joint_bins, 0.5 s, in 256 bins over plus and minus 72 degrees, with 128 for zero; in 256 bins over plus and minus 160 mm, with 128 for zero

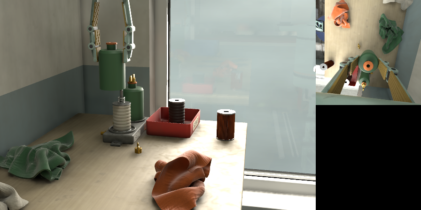R joints -74 41 97 1 42 74, 243 780 283, -1 0 -100, 1 100 0, 76. Torso joints 269. Base. Camera -934 375 436, 95 21 -24, 22 -98 0

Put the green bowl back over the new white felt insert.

135 129 124 128 131 121 96 128 128 128 128
